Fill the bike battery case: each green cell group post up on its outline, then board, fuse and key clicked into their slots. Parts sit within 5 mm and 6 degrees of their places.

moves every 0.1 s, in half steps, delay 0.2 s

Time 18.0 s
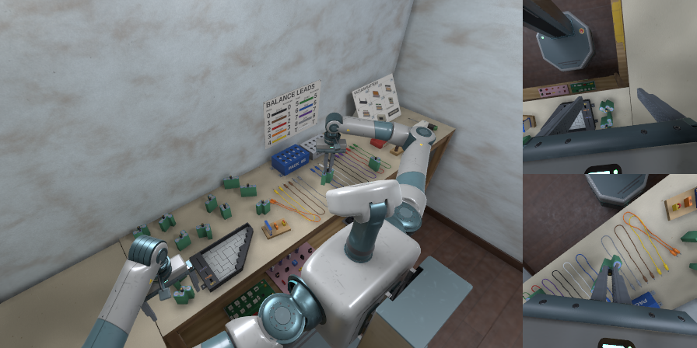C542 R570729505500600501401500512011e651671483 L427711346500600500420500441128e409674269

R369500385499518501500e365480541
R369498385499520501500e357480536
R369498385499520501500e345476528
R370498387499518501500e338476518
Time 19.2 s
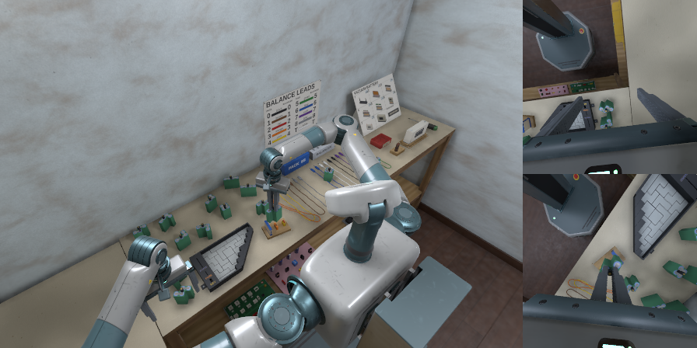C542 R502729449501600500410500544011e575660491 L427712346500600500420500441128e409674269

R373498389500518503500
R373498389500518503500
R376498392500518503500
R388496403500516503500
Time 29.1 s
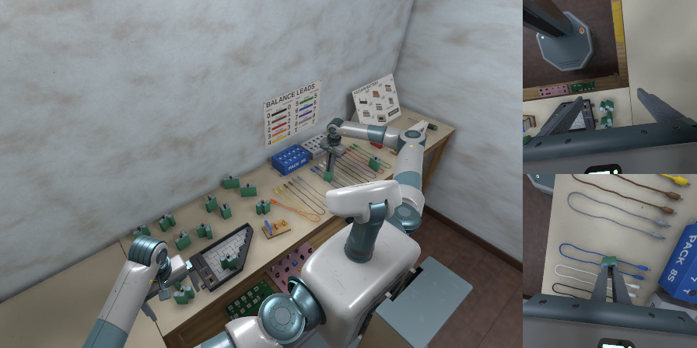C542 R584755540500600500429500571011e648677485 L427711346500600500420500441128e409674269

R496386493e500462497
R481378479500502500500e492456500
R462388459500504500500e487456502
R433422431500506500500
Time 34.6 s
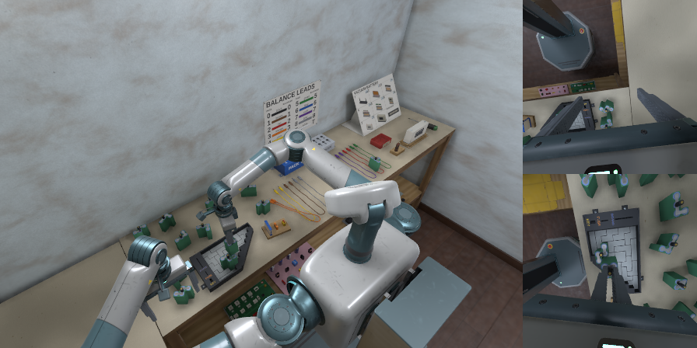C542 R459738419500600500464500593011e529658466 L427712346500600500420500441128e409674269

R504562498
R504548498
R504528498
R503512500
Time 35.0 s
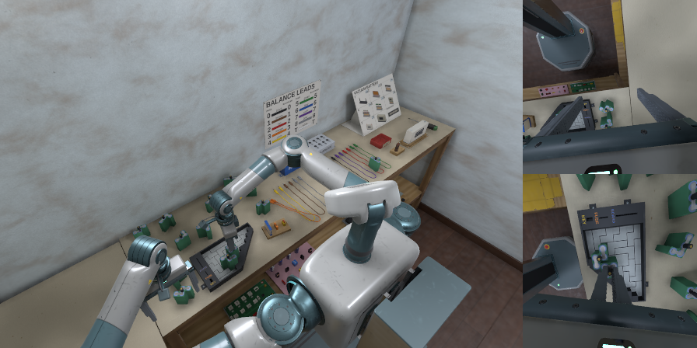C542 R459751419500600500464500593011e528665467 L427712346500600500420500440128e408674269

hold
hold
R503500500500500500510
R503500500500500500509
hold
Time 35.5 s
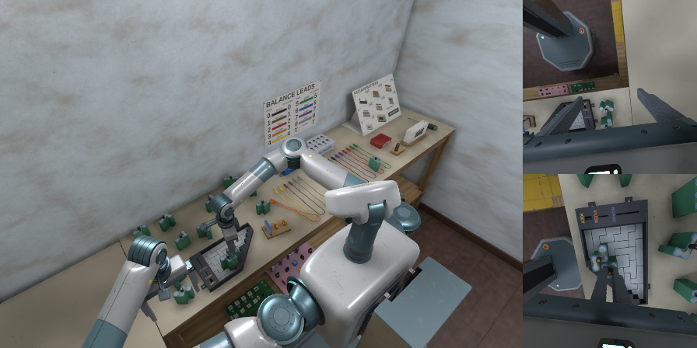C542 R459754419500600500464500593011e527667467 L427711346500600500420500441128e409674269

hold
R503488500
R503470500
R507454501
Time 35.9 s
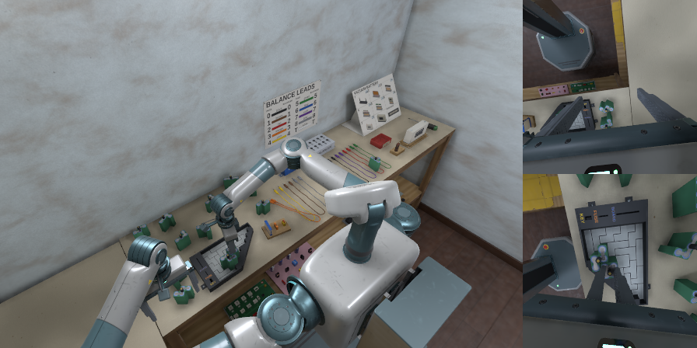C542 R459754419500600500464500593020e527667467 L427712346500600500420500440128e409674269

R511446505
R530454520500500500510
R559472542
R594488566500498500500
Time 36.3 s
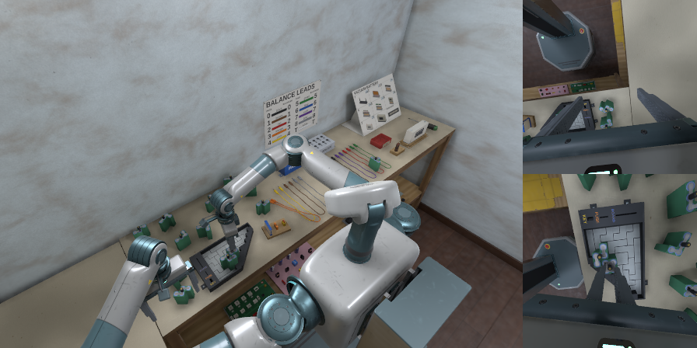C542 R460747420500600500463500593025e529664467 L427712346500600500420500441128e408674269

R622496587e613490578
R639498597e634490582
R643498602500498500500e647492577
R645498603e656498570
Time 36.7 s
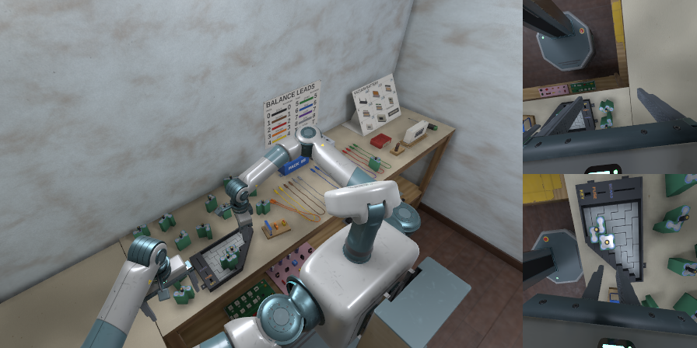C542 R476745431499600500463500593030e542661477 L427712346500600500420500441128e408674269

R645498603500496497500e660502560
R646500601500496497500e666504548
R646500601e672508538
R646500601e678514527
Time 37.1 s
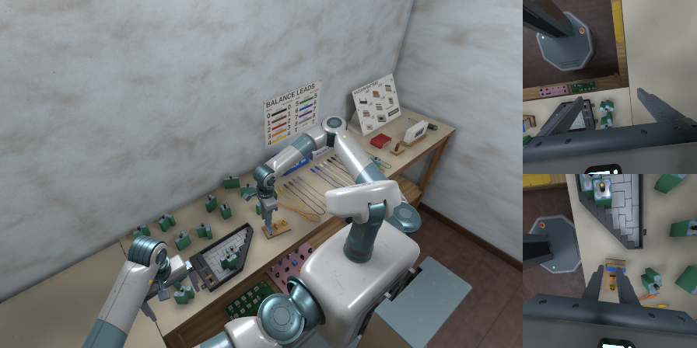C542 R497744446499600500462499592030e569660489 L427711346500600500420500441128e409674269

R645498603501498499500e679514514
R645500603501496499500e675516500
R645498603e676516487
R645498603e670522476
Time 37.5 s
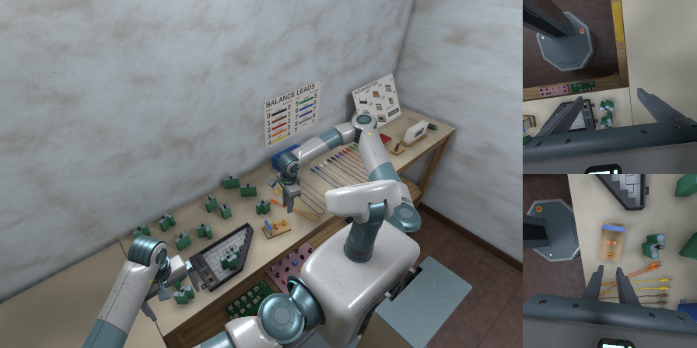C542 R524745466499600500460500592030e599662495 L427711346500600500420500441128e409674269

R645498603499498499500e664522465
R645500603
R645500603501496499500
R646500601501496499500
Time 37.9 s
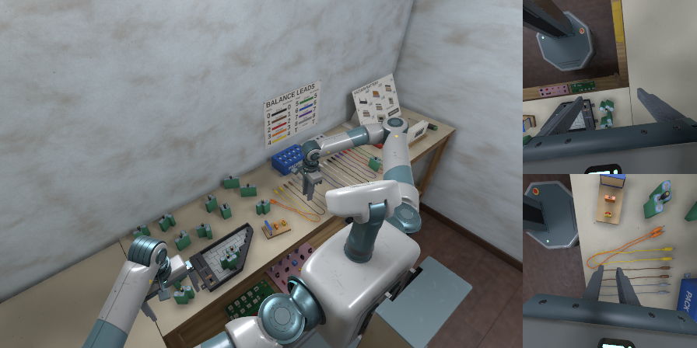C542 R549745484499600500458500591030e629665491 L427711346500600500420500441128e409674269

R646498601
R645498603501498499500e599520444
R643498602501498499500
R642498603501498499500
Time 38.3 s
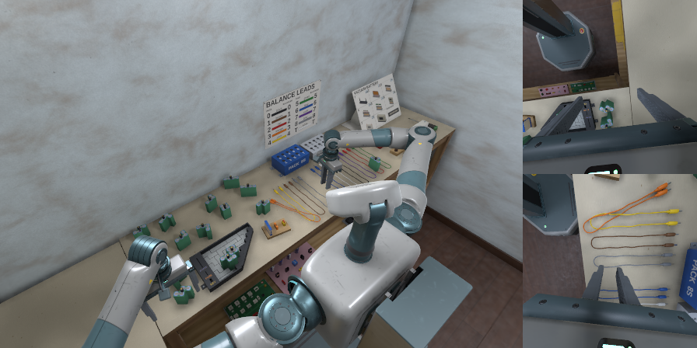C542 R570745499499600500457500590030e653670482 L427711346500600500420500441128e409674269

R643498602501498499500
R643498604501498499500
R643498604501496499500
R643498604
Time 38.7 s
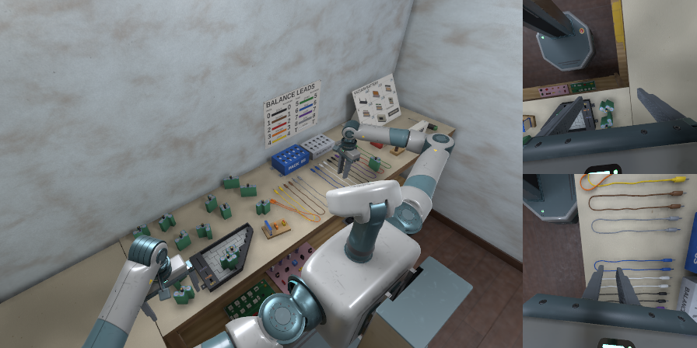C542 R597745518499600499455500590030e667674473 L427711346500600500420500441128e409674269

R642498603
R642498603503498497500
R642498603e486492509
R636498600503496497500
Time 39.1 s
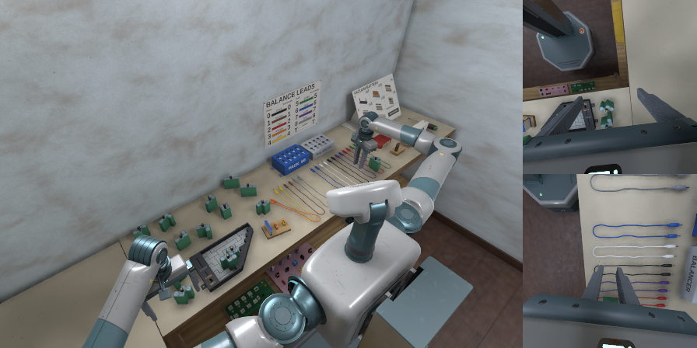C542 R619745534499600499454500589030e673677468 L427711346500600500420500441128e409674269

R629502596
R604510579
R571518556
R538518533
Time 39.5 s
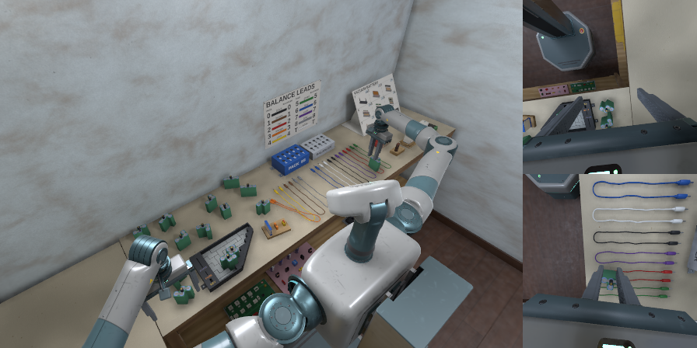C542 R645746552499600499452501588030e670676471 L427711346500600500420500440128e409674269

R513512515
hold
R500498500
hold
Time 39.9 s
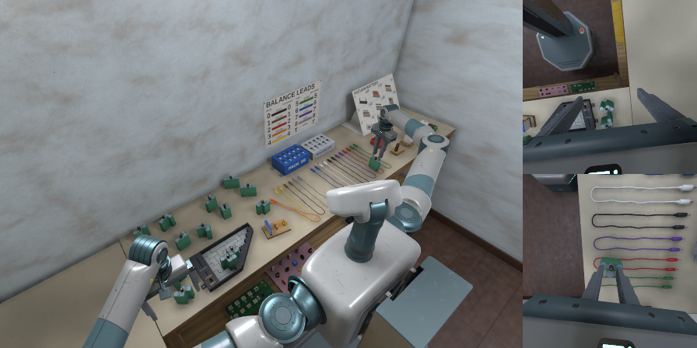C542 R652749558500600499452501588030e665676474 L427711346500600500420500441128e409674269

hold
hold
hold
R496496496
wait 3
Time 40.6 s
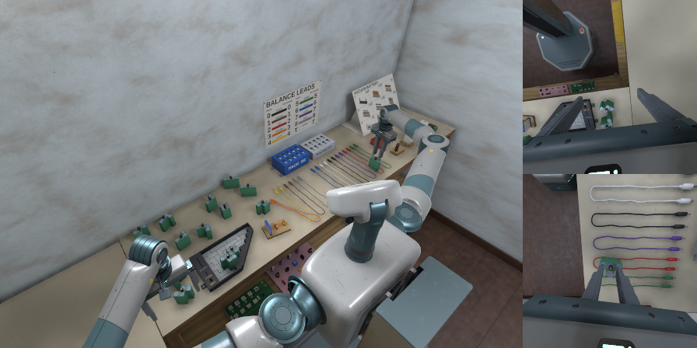C542 R652749558500600500452500588030e665676474 L427711346500600500420500441128e409674269

hold
R499518499
R499538499
R500542500499498501500
R500528500501498501470
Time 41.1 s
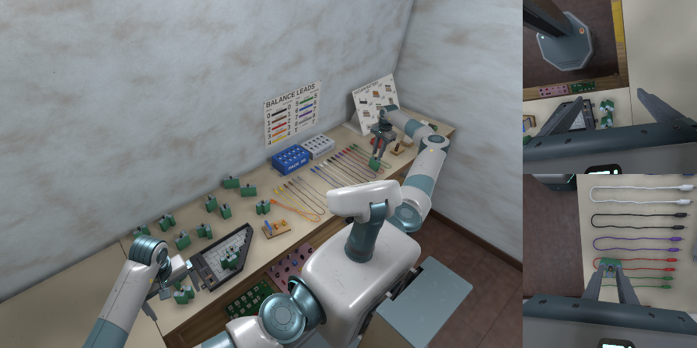C542 R652749558500600500452500588030e666676474 L427711346500600500420500441128e409674269

R499512499
R499502499501500501500
hold
R500498497
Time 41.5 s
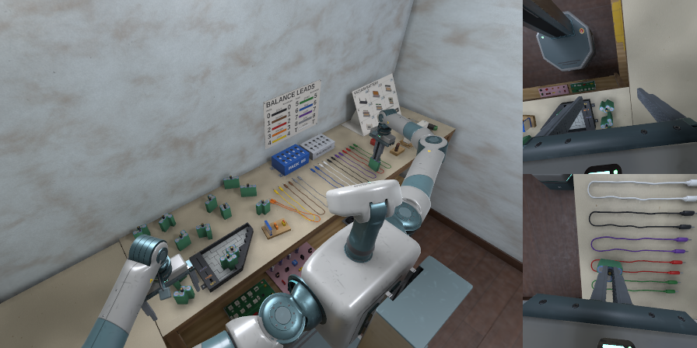C542 R652755558500600500452500587011e665678475 L427711346500600500420500441128e409674269

R500478497
R498452496
R498410496
R494382492500502500500
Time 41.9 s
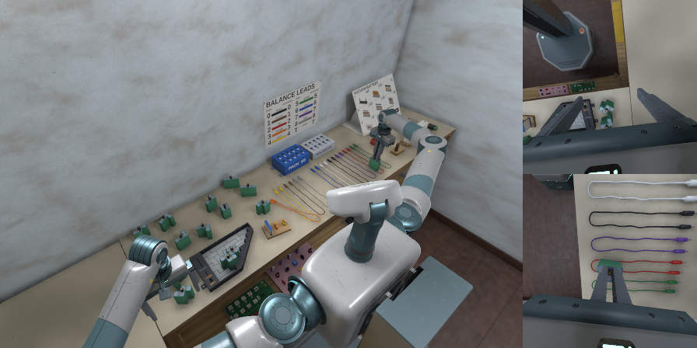C542 R652755558500600500452500587011e665678475 L427711346500600500420500440128e409674269

R474376481500506500500e504464493
R447390466500512497500
R409424445499520499500
R380458429499528499500
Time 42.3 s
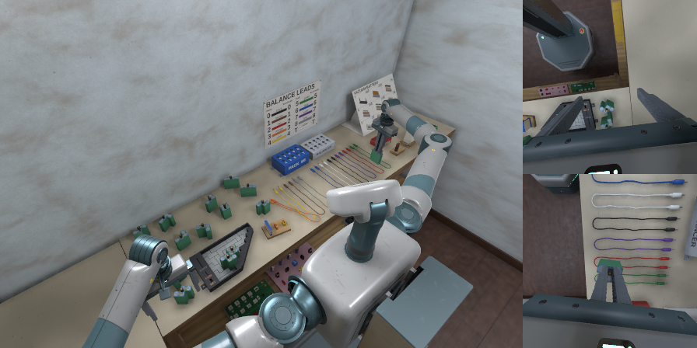C542 R650738557499600500453500588011e666674474 L427711346500600500420500440128e409674269

R359482417499532501500
R350492411499534501500
R347496409499534501500
R347498409499534501500e478484515
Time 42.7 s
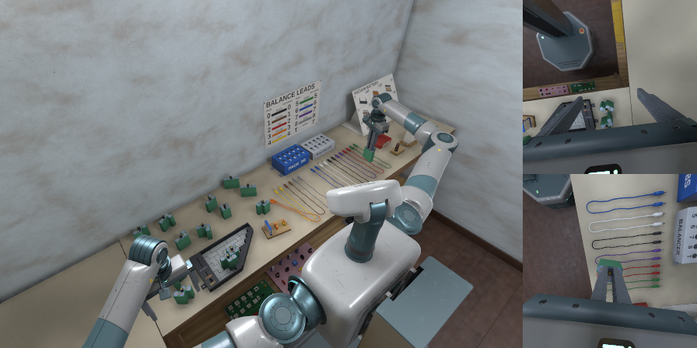C542 R633729548501600500466500594011e669672471 L427711346500600500420500441128e409674269

R347498409499534501500
R347498409499534501500
R347498409499534501500
R347500409499534501500
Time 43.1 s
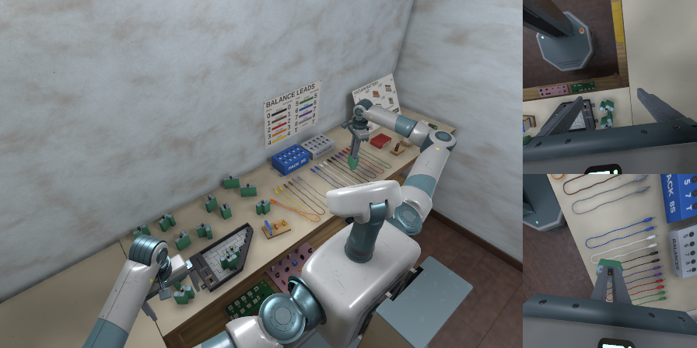C542 R607729533501600500485500599011e666670473 L427711346500600500420500440128e409675269

R347500409499536501500e422470545
R347498409499536501500e410464547
R347498409499534501500e398462547
R346500410500534503500e388466546
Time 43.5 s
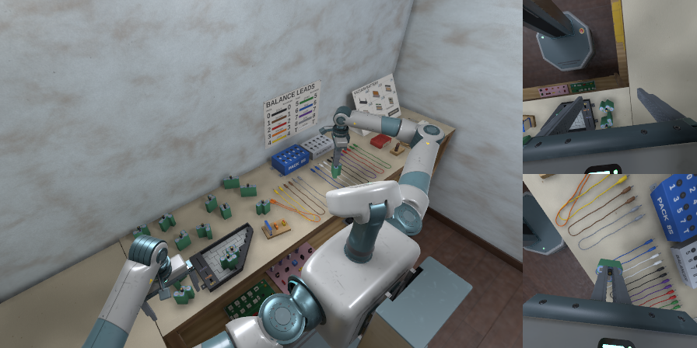C542 R581729519501600501505499600011e656666480 L427711346500600500420500440128e409675269

R346500410499534501500e376470545
R346500410499534501500e364466540
R347500409499534501500
R347500409499534501500
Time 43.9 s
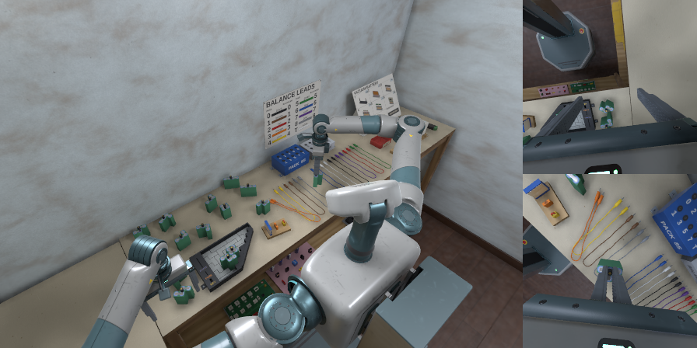C542 R555729504501600501525499597011e638660487 L427711346500600500420500441128e409674269

R349498410500536503500
R349498410500536503500e337470507
R349498410500534503500
R350498411500534500500
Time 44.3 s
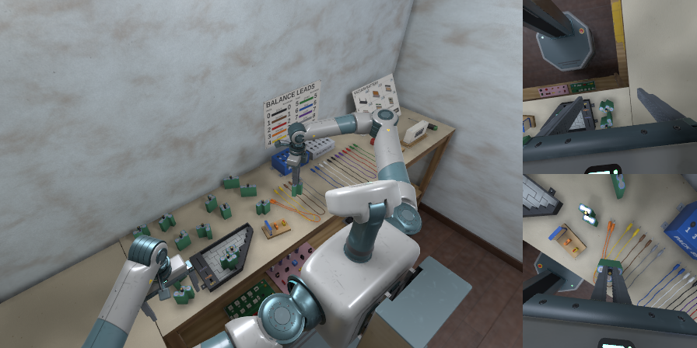C542 R529729490501600500544500590011e614655492 L427711346500600500420500441128e409674269

R350498411499534501500
R350498411499534501500
R351498413500534503500e339488456
R356496414501534501500e344486444
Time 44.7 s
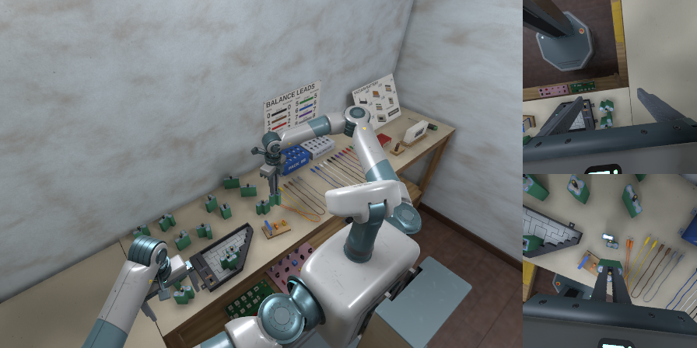C542 R503729475501600500562499579011e586651491 L427712346500600500420500440128e409674269

R372496423501530501500
R393498435501524501500
R429506458500516503500
R464514477
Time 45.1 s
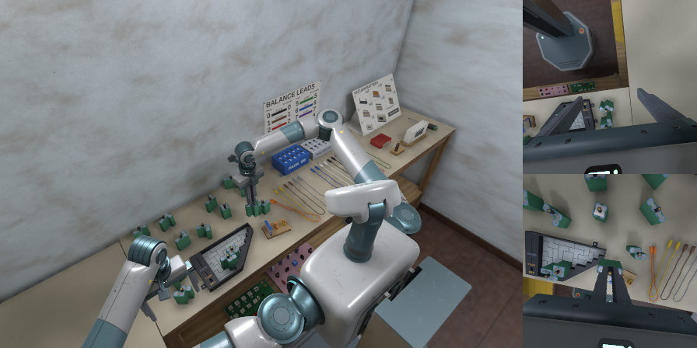C542 R478729461501600500576499565011e559648483 L427712346500600500420500440128e409674269

R488524492
R500530497
R501524499
hold
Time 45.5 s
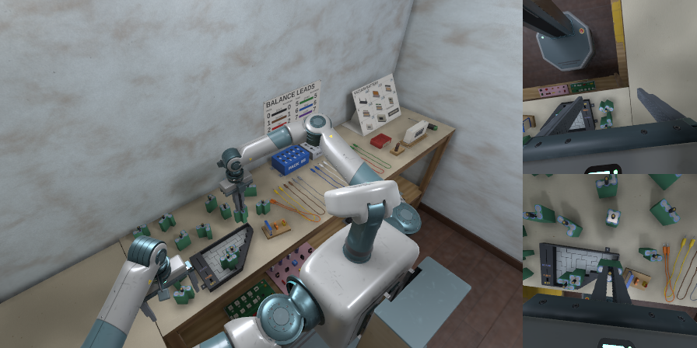C542 R469731455500600500580500560011e550650479 L427712346500600500420500441128e409674269

hold
hold
hold
R503498500500502500500
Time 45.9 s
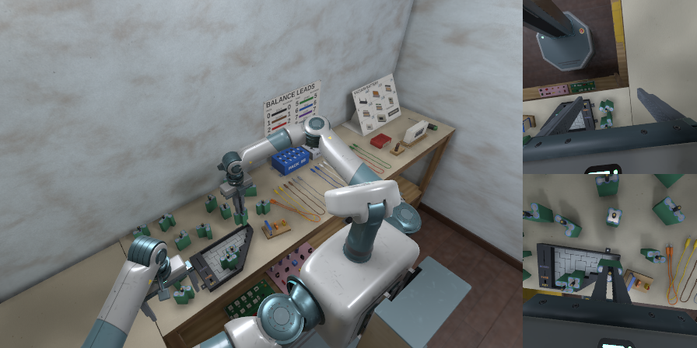C542 R468735455500600500580500560011e549652479 L427712346500600500420500440128e409674269

hold
hold
R504496498
hold
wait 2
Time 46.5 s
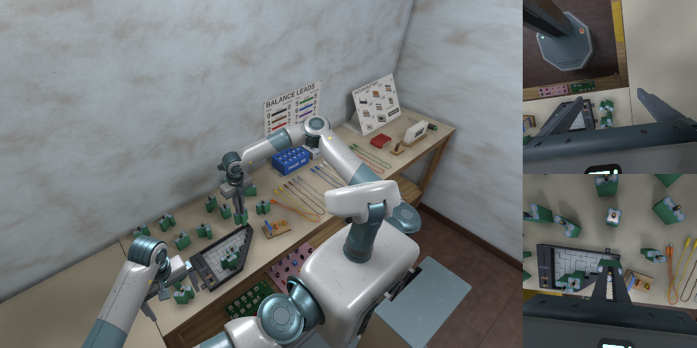C542 R468735455500600500581500559011e549652479 L427712346500600500420500441128e409674269

hold
hold
R504498501
R507498501
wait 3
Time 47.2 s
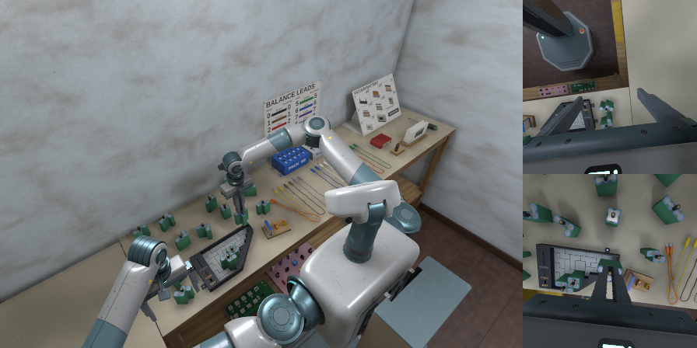C542 R469735455500600500581500559011e549652479 L427712346500600500420500441128e409674269

hold
R503508500
R501522501
R501542501
R500556500
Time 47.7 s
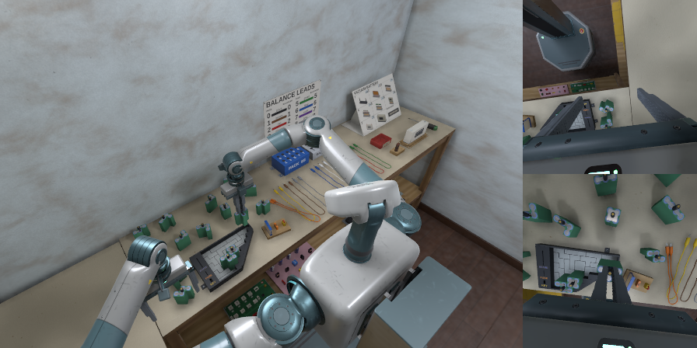C542 R469736455500600500581500559011e549652479 L427712346500600500420500441128e409674269

R503566500
R504570498
R504562498
R504548498
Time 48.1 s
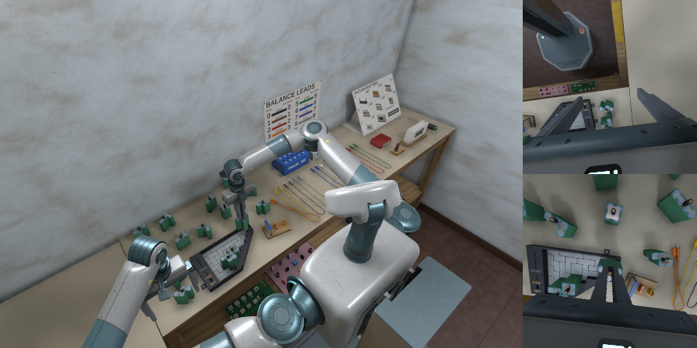C542 R469746455500600500581500559011e548657480 L427712346500600500420500440128e409674269

R503530500
hold
hold
hold
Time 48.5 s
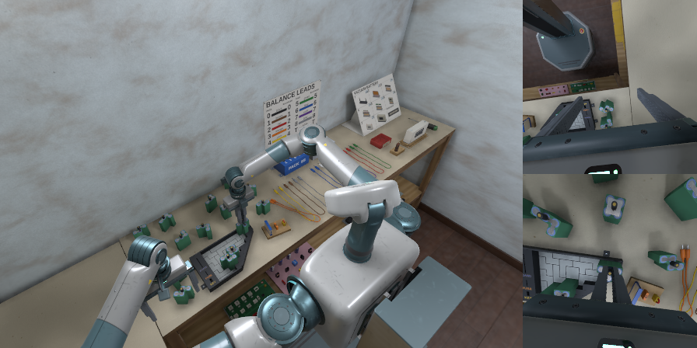C542 R469754455500600500581500559011e547663481 L427712346500600500420500441128e409674269

hold
R503500500500498500510
R503500500500498500509
hold
hold
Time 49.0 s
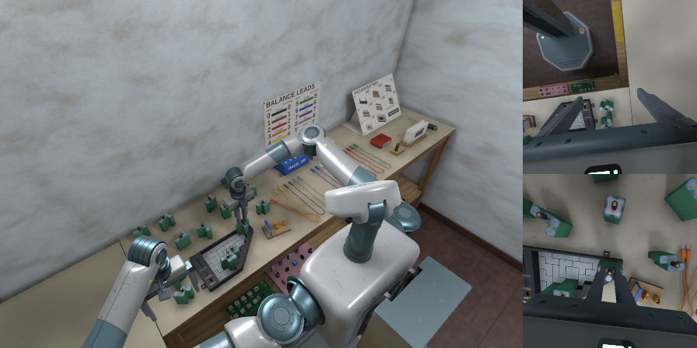C542 R469754455500600500581500559021e547663481 L427712346500600500420500440128e409674269

R503494500
R503478500500502500500
R503460500
R503444503
R502440510501500501510
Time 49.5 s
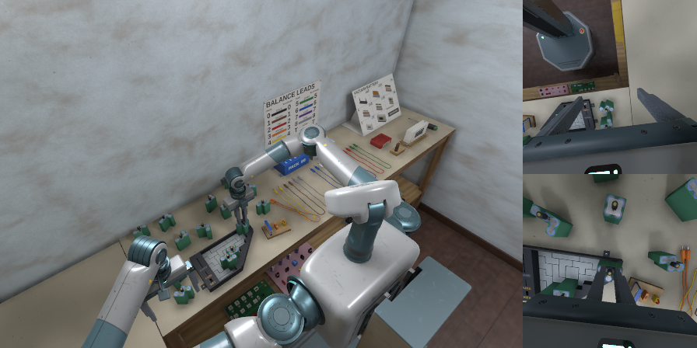C542 R469753455500600500580500559020e547663481 L427712346500600500420500441128e409674269

R494452536506500505500
R487472567510500507500e510484501
R477490607514500511500e511496505
R469496635517500514500
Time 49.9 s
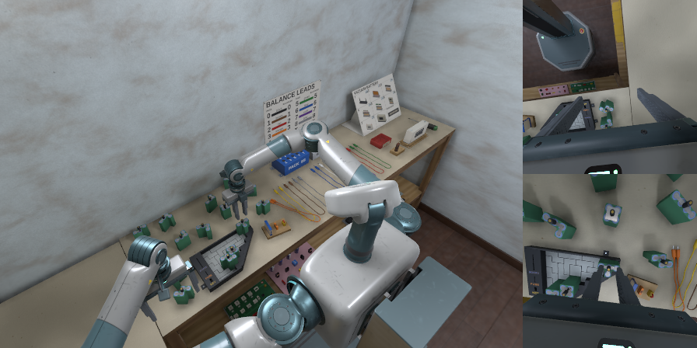C542 R468744457499600501581500559030e549658480 L427712346500600500420500441128e409674269

R465498654520498516500
R464498658523498516500
R464498661525498518500
R463498660525500518500
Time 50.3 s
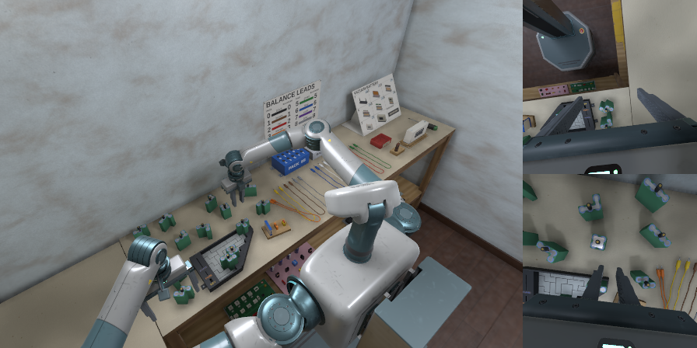C542 R463743478492599510581500559030e551658482 L427712346500600500420500441128e409674269

R463498662525500518500
R464498661525498518500
R465502651522498518500
R470508634520498516500
